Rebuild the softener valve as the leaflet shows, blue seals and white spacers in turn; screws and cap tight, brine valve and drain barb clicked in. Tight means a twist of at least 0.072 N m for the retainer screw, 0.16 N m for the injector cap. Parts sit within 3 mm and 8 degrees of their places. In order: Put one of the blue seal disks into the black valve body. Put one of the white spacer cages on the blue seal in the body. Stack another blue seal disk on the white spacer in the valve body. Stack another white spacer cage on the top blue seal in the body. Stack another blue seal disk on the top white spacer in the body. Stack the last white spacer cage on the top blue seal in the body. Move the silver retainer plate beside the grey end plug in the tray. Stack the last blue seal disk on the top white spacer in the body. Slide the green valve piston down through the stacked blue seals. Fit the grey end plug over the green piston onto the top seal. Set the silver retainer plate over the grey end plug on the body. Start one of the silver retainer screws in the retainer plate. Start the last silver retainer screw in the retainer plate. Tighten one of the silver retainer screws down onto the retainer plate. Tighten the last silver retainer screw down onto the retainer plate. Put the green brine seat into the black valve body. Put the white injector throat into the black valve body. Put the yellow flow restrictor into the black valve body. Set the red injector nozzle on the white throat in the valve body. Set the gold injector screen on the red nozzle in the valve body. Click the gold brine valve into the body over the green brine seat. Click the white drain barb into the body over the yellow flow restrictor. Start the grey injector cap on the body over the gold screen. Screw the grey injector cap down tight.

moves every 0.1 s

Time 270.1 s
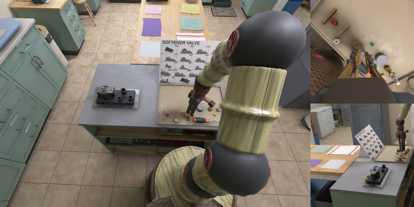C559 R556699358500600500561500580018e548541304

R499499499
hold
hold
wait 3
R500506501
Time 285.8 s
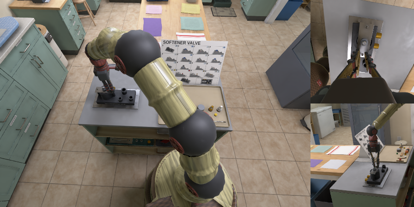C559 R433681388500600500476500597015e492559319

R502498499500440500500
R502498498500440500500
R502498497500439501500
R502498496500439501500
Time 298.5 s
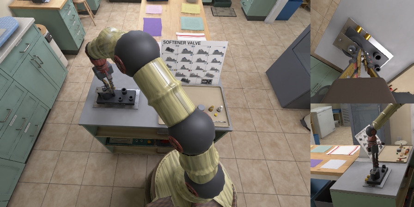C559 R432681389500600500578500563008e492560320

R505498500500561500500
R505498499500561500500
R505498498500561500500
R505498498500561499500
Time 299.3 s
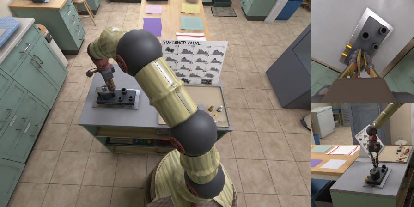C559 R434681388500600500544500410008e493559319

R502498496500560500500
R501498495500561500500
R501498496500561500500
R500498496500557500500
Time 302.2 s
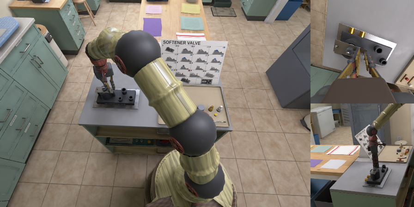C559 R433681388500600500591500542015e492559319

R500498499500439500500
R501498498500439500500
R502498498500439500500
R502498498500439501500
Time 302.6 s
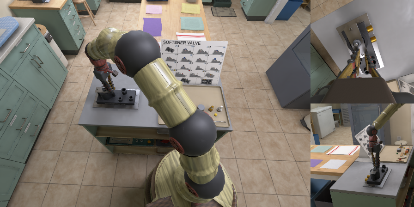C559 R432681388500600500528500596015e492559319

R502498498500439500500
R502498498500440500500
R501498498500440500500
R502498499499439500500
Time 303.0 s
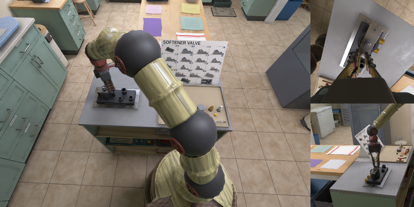C559 R432681387500600500447500585015e492559319

R502499498500439500500
R502499497500439500500
R503499496500439501500
R504499496500443500500
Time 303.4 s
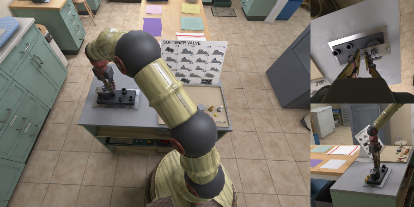C559 R433681387500600500404500527015e493559318

R503499497500463500500
R501498499500484500500
R501498500
hold
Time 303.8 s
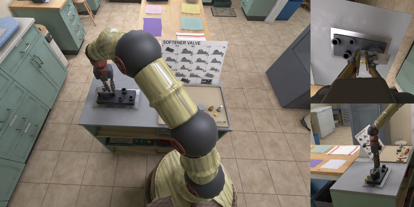C559 R433681386500600500402500483015e493558318

hold
R501498499500501500493
hold
hold
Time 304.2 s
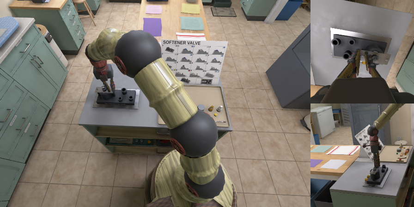C559 R433681386500600500401501484015e492559318

hold
R502498499
hold
hold
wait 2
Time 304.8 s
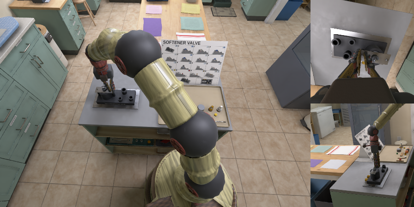C559 R433681386500600500401500484008e493558318

hold
hold
hold
R500498500500523500500
R499498500500547500500
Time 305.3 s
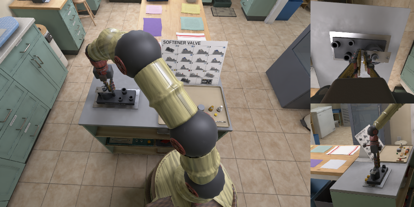C559 R433681386500600500400500503008e493559318

R499498500500560500500
R499498501501561500500
R499498502501561500500
R500498502501561500500
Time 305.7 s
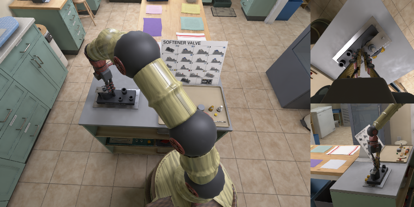C559 R432681387500600500435500576008e492559319

R500498502500561500500
R501498502500562500500
R502498503500562500500
R503498502500561500500
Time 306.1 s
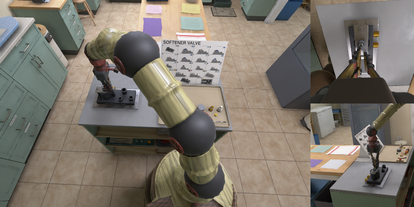C559 R431681388500600500515500599008e492560319

R503498502500560500500
R504498502500561499500
R504498501501561499500
R505498501501561499500
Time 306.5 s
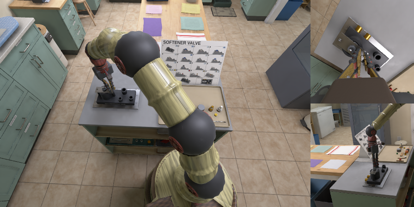C559 R432681389500600500584500555008e492560320

R505498500501560500500
R505498499500560500500
R505498499500561500500
R505498498500561500500
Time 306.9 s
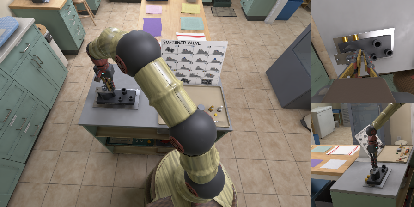C559 R433681389500600500596500474008e493560320

R505498497500561500500
R504498497500560500500
R504498496500560500500
R503498496500561499500
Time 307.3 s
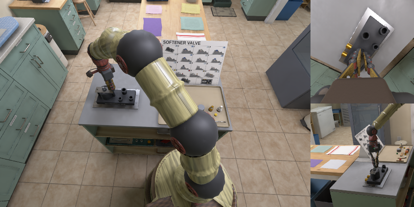C559 R434681389500600500554501416008e493559319

R502498496500561499500
R502498496500561500500
R501498496500560500500
R501498496500557500500
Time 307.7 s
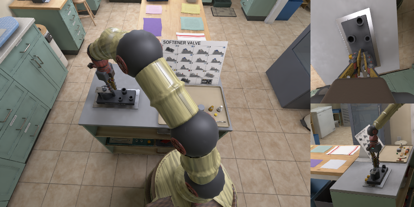C559 R434682387500600500463500407008e493559319

R501498497500537500500
R501498499500516500500
hold
hold
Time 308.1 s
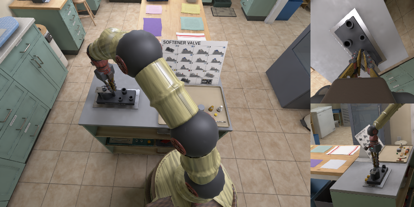C559 R434682387500600500443500418008e493559318

R502498499500499500506
R502497499
hold
hold
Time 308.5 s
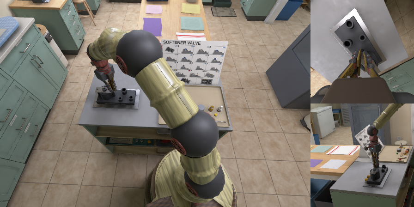C559 R435681387500600500443500418009e493558318

hold
hold
R500498500500497500500
R500498501500477500500
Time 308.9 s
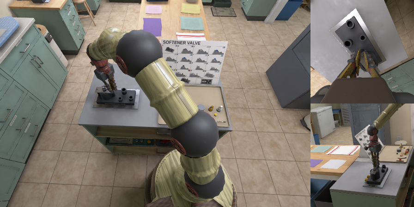C559 R434681387500600500446500416014e493559318

R500497502500455501500
R499498502500442501500
R499498501500439501500
R499498500500439500500
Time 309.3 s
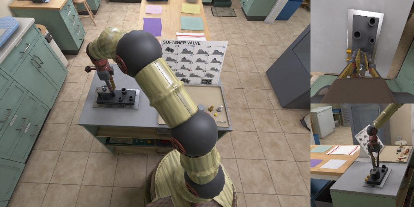C559 R433681388500600500522500402014e493559319

R500498500500439500500
R501498500500439500500
R501498500500439500500
R501498500500439500500
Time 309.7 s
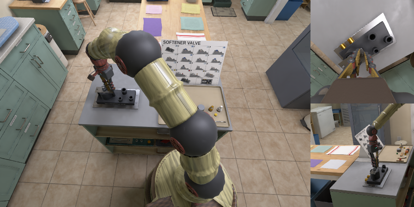C559 R433681388500600500588500452014e493559319

R500498499500439500500
R500498499499440500500
R500498499499440500500
R501498500500439501500
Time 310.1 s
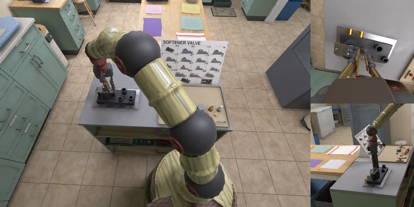C559 R433681388501600500597499523014e492560319

R501498499500439501500
R501498498500439501500
R501498498500439500500
R501498498500439500500
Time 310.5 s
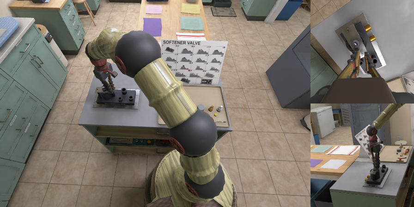C559 R432681388500600500537500593014e492559319

R501498498500439500500
R501498498500439500500
R502498499500439500500
R502498499500440500500
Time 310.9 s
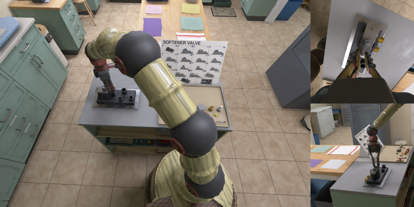C559 R432681388500600500455500589014e492559319

R502498498500440501500
R502499497500439501500
R503499497500439500500
R503500496500439500500
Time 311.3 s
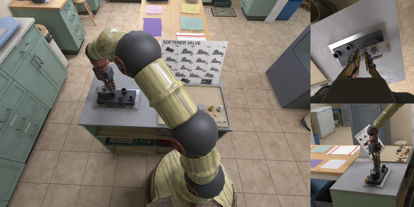C559 R433681387500600500403500526014e492559318

R503500496500443500500
R503500497500463500500
R502499499500485500500
hold
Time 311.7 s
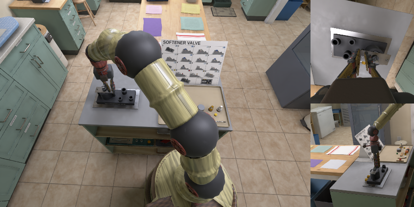C559 R433682386500600500402500482014e493559318

hold
R501499500500500500486
hold
R502499499
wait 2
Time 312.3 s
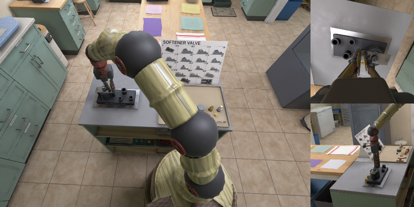C559 R433682386500600500402500482010e493559318

hold
hold
hold
hold
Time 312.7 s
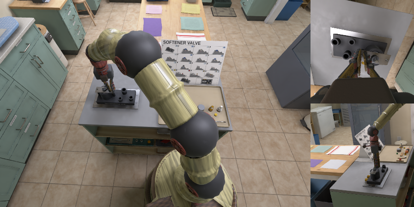C559 R433682386500600500402500482007e493559318

hold
R501498499500518500500
R500498499500537500500
R499498500500552500500
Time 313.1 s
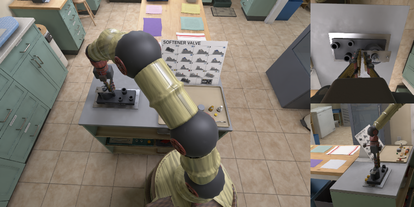C559 R433682386500600500400500505007e493559318

R499498500500558500500
R499498501500561500500
R499498502500562500500
R500498502500563500500
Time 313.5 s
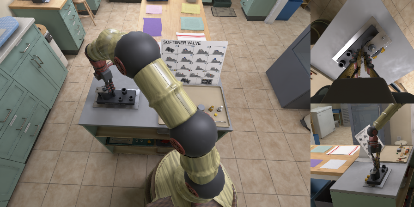C559 R432682387500600500435500576007e492560319

R500498502500563499500
R501498502500562499500
R502498502500562499500
R503498502500562500500
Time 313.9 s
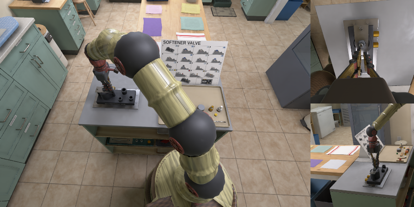C559 R431682388500600500505500600007e492560319

R503498502500562500500
R504498502500562499500
R504498501500562499500
R505498500500562499500
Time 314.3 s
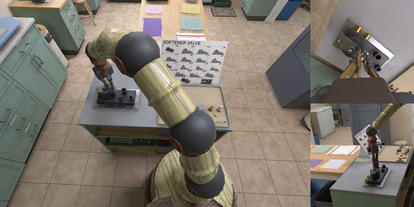C559 R432682389500600500585500552007e492560320

R505498500500561500500
R505498499500556500500
R504498499500548500500
R503498499500530500500
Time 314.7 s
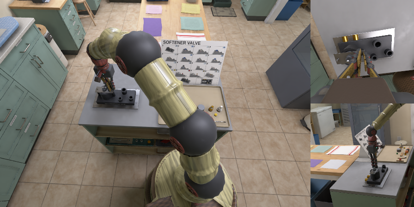C559 R433682389500600500598500478007e493560320

R502498499
hold
hold
R502498499500512500500
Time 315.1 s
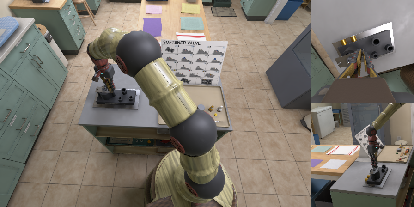C559 R433682389500600500595500468007e493560320

R502498499500522500500
R502498499500518500500
R502498499500508500500
hold
